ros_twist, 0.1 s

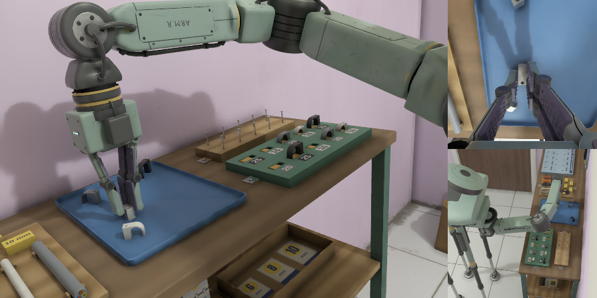R 629 322 33, 0 0 -100, 3 -100 0, 12. Base. Camera 150 525 268, 71 -62 -33, -68 -72 -13

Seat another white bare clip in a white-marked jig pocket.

twist: {linear: {x: -0.009, y: -0.020, z: 0.060}, angular: {x: 0.00, y: 0.00, z: 0.09}}
gripper: {position: 0.007}
cmd_vel: {linear: {x: 0.000, y: 0.000}, angular: {z: 0.00}}
